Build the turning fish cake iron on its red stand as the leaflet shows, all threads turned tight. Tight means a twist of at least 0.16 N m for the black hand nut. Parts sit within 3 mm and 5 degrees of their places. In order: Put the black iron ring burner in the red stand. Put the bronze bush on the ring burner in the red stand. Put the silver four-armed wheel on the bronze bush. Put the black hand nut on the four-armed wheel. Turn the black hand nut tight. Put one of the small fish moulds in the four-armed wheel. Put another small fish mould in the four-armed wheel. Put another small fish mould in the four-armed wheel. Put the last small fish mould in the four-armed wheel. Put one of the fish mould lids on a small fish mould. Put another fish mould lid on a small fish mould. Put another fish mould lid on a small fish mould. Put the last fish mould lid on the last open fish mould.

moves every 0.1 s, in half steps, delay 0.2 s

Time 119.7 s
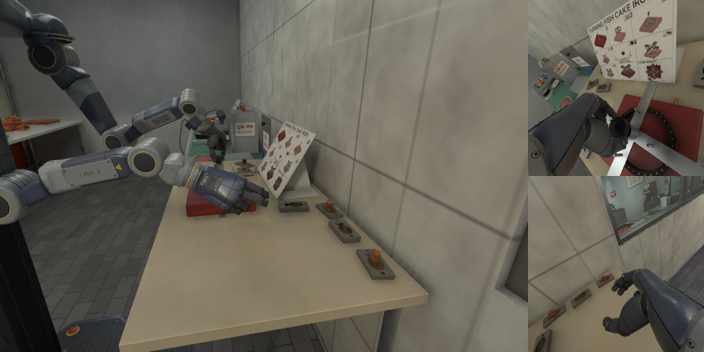C519 R495559390555557561574500433050t515514624i524579625m506579625r490541566l479539560e371553373 L458564492500600499445499416020t517478624i515429625m506456565r490459558l479460552e372545480

L497500502501610497500
L497500502501610497500e499492542
L498498501499608498500t498486497r500498499
L498498501499610498500
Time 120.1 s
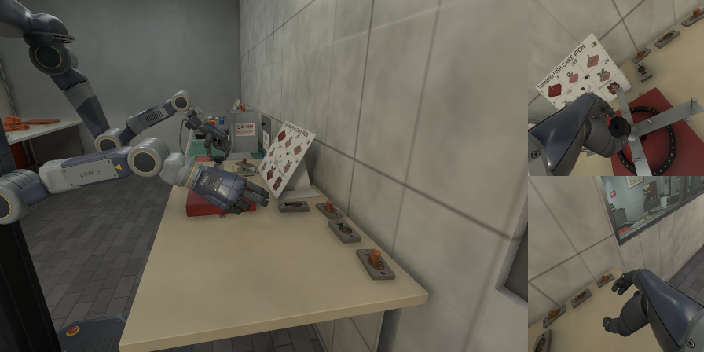C519 R495559390555557561574500433050t515514624i524579625m506579625r490541566l479539560e371553373 L458564492500600499401500483020t517477624i515428625m506455563r490459556l478459551e363548485

L498498501499610498500
L497498502499610498500
L498498501499610498500t500493499i502509499
L498498501499610498500t501500500i500501500
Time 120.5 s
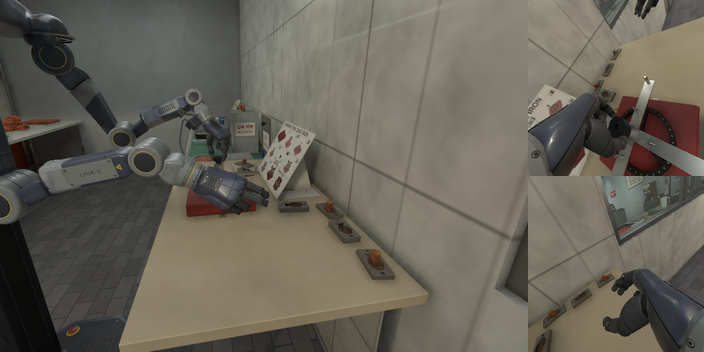C519 R495559390555557561574500433050t515514624i524579625m506579625r490541566l479539560e371553373 L458564492500600500420500561020t516477624i515429625m506455563r490457556l478458551e370542496

L497498502499586498500t500502500i499499500
L496498500497542499500t500503500i500498500
L497498499t499504500i500497500
L497498499500500500500t499505500i500495500m500501503r500501502l500501501
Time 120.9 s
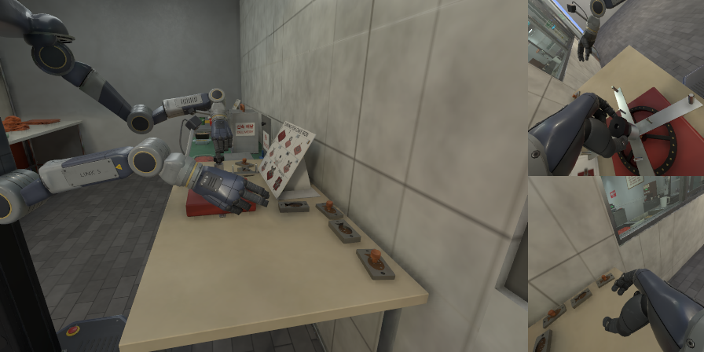C519 R495559390555557561574500433050t515514624i524579625m506579625r490541566l479539560e371553373 L458564492501600499484501599022t516478624i514426625m506455563r490457556l478458551e384528504

Lt499505500i500496500m500501507r500504504l500502505
Lm500502507r500501505l500501504
Lm500500506r500501503
L497498499500478500500m500500505r500499504l501501504
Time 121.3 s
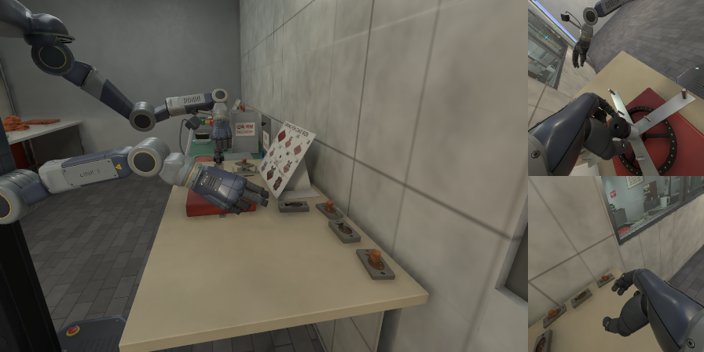C519 R495559390555557561574500433050t515514624i524579625m506579625r490541566l479539560e371553373 L458564492501600499489501599029t515483624i514422625m506456566r490459558l478460552e385527504

L497498499500438500500l501501504
L496500500500412500500r500499503l501501504
L496498500498404501500r500500502
L497498499498402501500l500500501
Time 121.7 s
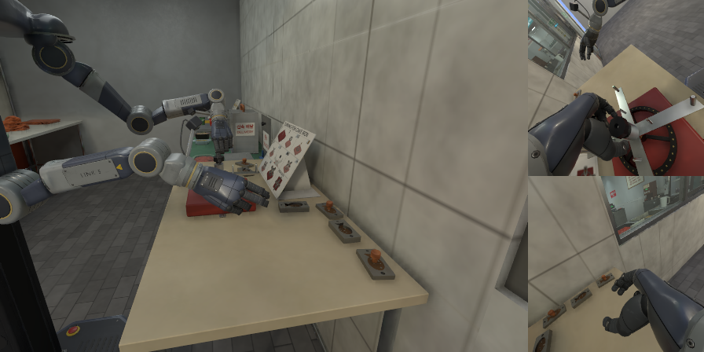C519 R495559390555557561574500433050t515514624i524579625m506580625r490541566l479539560e371553373 L458564492501600499468501595031t515485624i515421625m506457573r490459563l479461558e381532503

L499498498498402501500r500501501
L500500496499402503500m500500501r500501501
L498500497501402502500
L499498498500404500500
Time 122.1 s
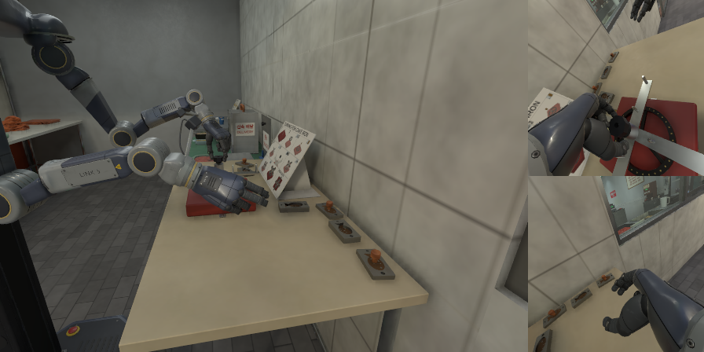C519 R495559390555557561574500433050t515514624i524579625m506579625r490541566l479539560e371553373 L457564493501600499412501548031t515485624i515421625m506457574r490459565l479461560e367544494

L499498498500404500500
L499500498501402502500
L499500498499402503500
L499500498499402503500
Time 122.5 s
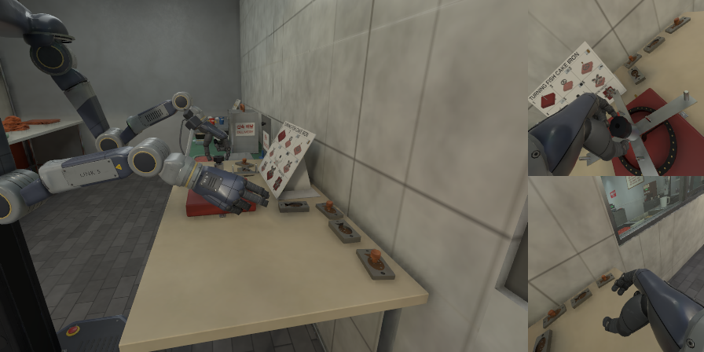C519 R495559390555557561574500433050t515514624i524579625m506579625r490541566l479539560e371553373 L458564493501600498403501477031t515485624i515421625m506457574r490460566l478461560e362548486

L499500498501402502500
L499498498501402502500
L499498498499402503500
L499500498499402503500t500492500i501509500
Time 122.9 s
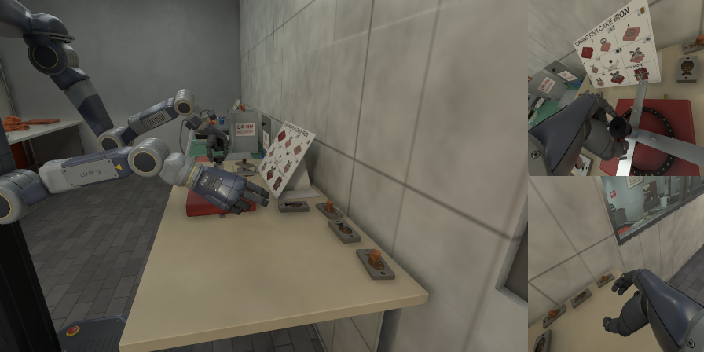C519 R495559390555557561574500433050t515514624i524579625m506579625r490541566l479539560e371553373 L458564493501600498443500418031t515485624i515421625m506457575r490460566l478461560e370546480

L499500498499402503500t500498500i501502500
L496498498499424503500t500492499i501508499m500500498r500500499l500500499
L496496498499464503500t501486497i501513497m500500497r500500497l501500497
Lt501482497i501517497m500500497
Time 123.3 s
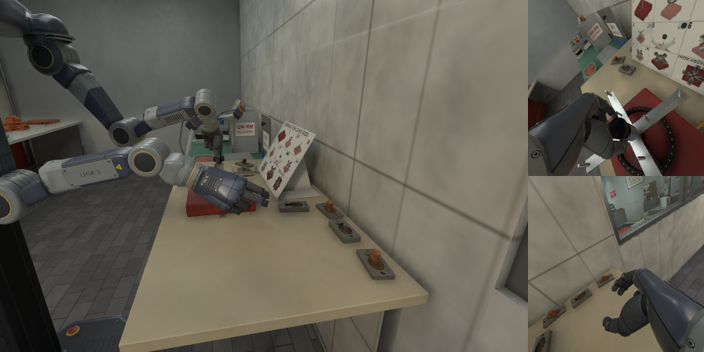C519 R495559390555557561574500433050t515514624i524579625m506579625r490541566l479539560e371553373 L458564493501600499514499401025t515481624i515426626m506457575r490460566l478461560e386536474

L496498500500500500500t501485497m500500497r500500497l501499497
Lt501484497i502516496m500500497r500500497l501499497
Lm500500497
L497498502500522500500m500500497r500500497l500500498
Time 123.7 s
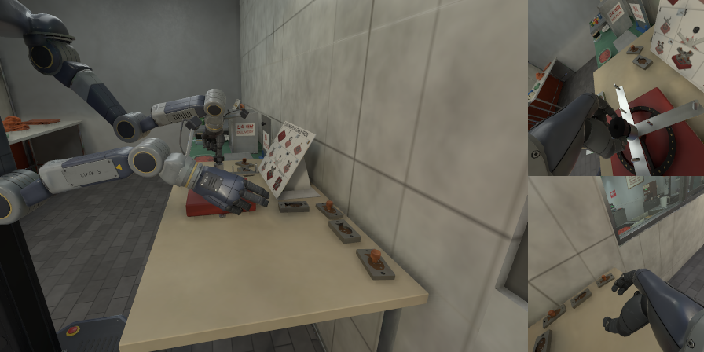C519 R495559390555557561574500433050t515514624i524579625m506579625r490541566l479539560e371553373 L458564492501600499530499405020t515478624i515429625m507457571r490460563l479461557e390532472

L497498502499562498500m500500497l500500498e458538527
L497498502501588497500m500500497r500499497l500500498
L496498500502598499500
L497498499502598499500t500483496m500499498l500499499
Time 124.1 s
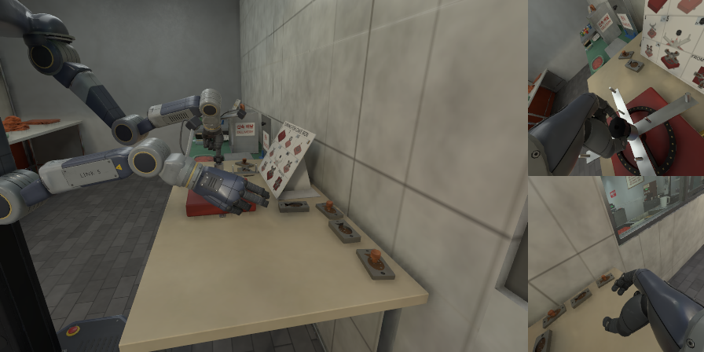C519 R495559390555557561574500433050t515514624i524579625m506580625r490541566l479539560e371553373 L458564492501600499509499400020t515478624i515430625m507457567r490460559l479460554e385536475

L498498501501598497500m500499498r499499499l500499499
L498498501501598497500
L497498499502598499500
L497498499501598497500t499484496m500499499r500499499l500499499
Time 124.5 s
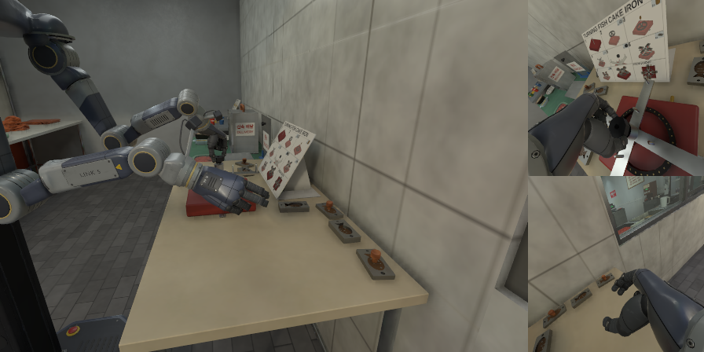C519 R495559390555557561574500433050t515514624i524579625m506579625r490541566l479539560e371553373 L458564492500600499440499420020t516478624i515429625m507456564r490459557l479459552e370546481

L497498502499598498500
L497498502499598498500
L498498501501598497500
L498498501499598498500
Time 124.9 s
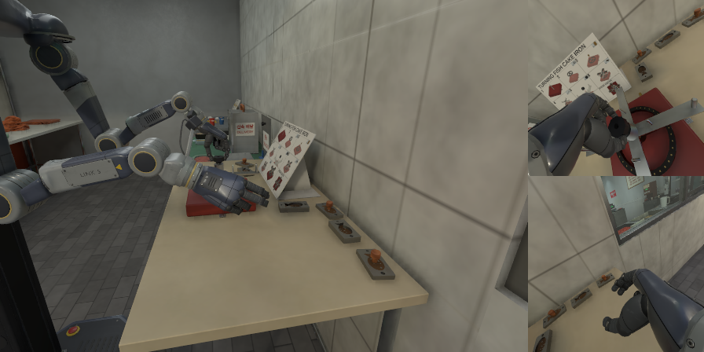C519 R495559390555557561574500433050t515514624i524579625m506579625r490541566l479539560e371553373 L458564492500600499402500482020t516476624i515428625m507455563r490458556l478458551e363548486

L498498501499598498500
L498498501499598498500
L498498501499598498500
L498496501500600500500t500493499i501509499
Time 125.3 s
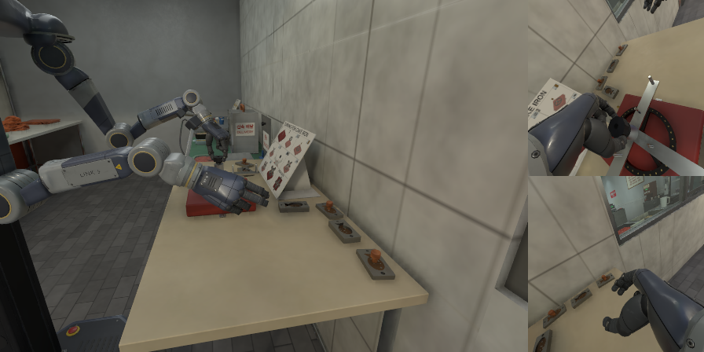C519 R495559390555557561574500433050t515514624i524579625m506580625r490541566l479539560e371553373 L458564492500600500415500553020t515476624i515428625m507455563r490458556l478458551e368544494

L498496501500600500500t501500500i500501500
L498498501497576499500t500502500i500499500
L497498499497536499500t499503500i500498500
Lt499504500i500497500
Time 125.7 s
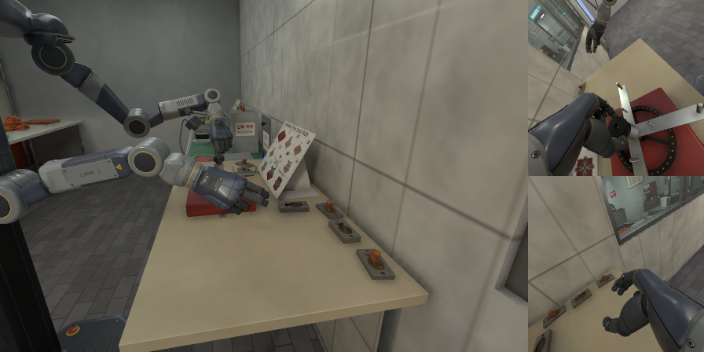C519 R495559390555557561574500433050t515514624i524579625m506580625r490541566l479539560e371553373 L458564492501600500474500596021t516477624i515427625m507455563r490458556l478458551e382531503

Lt499506500i500495500m500501503r500501502l500501501
Lt500505500i500497500m500501506r500503503l501503503
Li500498500r500501506l501502505
Lm500500506r500501504
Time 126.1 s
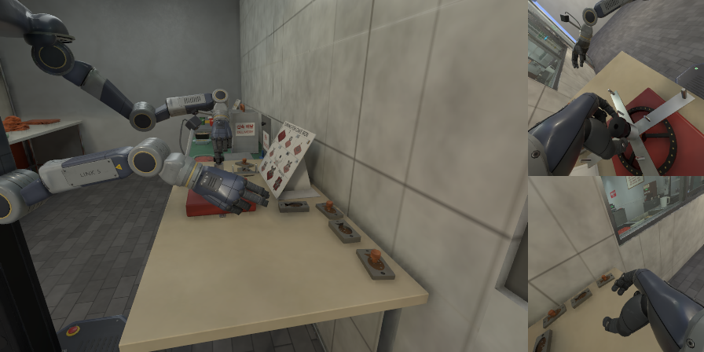C519 R495559390555557561574500433050t515514624i524579625m506579625r490541566l479539560e371553373 L458564492501600499489502599028t515482624i515423625m507455563r490458556l478459551e385527504

L499498498500476500500m500500505r500500503l500500502
L497500499501432502500m500501505r500500502l500500502
L496500500501402502500r500500502
L496498500500392500500r500500502
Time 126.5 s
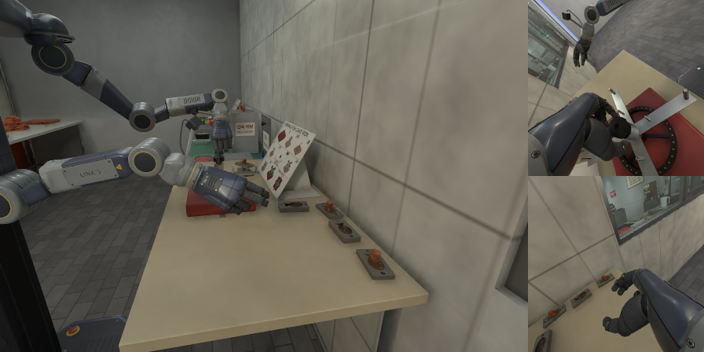C519 R495559390555557561574500433050t515514624i524579625m506579625r490541566l479539560e371553373 L458564492501600499482501598031t515485624i515421625m507456571r490460562l479461556e384529503

L497496499498392501500r500500502l500500502
L499498498498392501500r500500502
L501500497500392500500
L498500497500392500500l501500501
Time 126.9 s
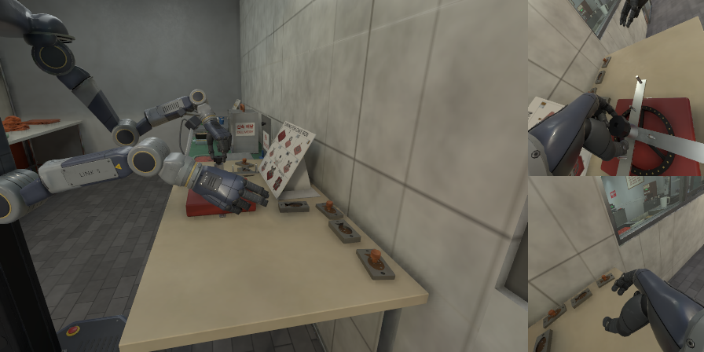C519 R495559390555557561574500433050t515514624i524579625m506579625r490541566l479539560e371553373 L457564493500600499418501558031t515485624i515421625m507457574r490460564l478461558e369543495

L498498497500392500500
L499498498501392502500e512500477
L499500498501392502500
L502500499501392502500
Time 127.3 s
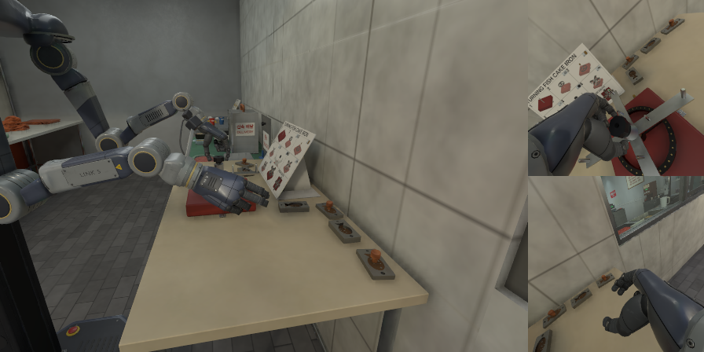C519 R495559390555557561574500433050t515514624i524579625m506579625r490541566l479539560e371553373 L457564492501600498402500480031t515485624i515421625m507457574r490460566l479461560e362548485

L502500499499392503500
L499498498499392503500
L497498499499392503500t500492500i500509500
L497498499500390504500t500498500i500502500
